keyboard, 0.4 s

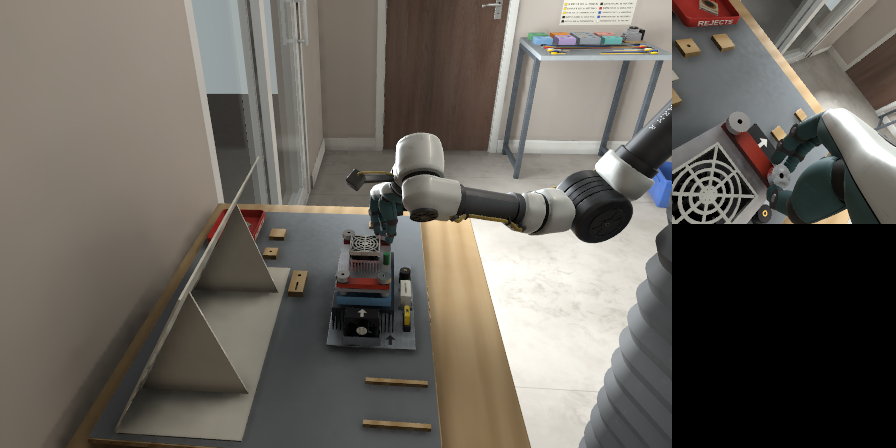R 83 514 810, 1 100 0, -28 1 96, 19, tips 13 29 124, 24 64 125, 6 63 125, -10 41 56, -22 42 51. Base. Camera 1466, -1 52 85, 100 2 0

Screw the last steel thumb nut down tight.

> r1 w1 q44
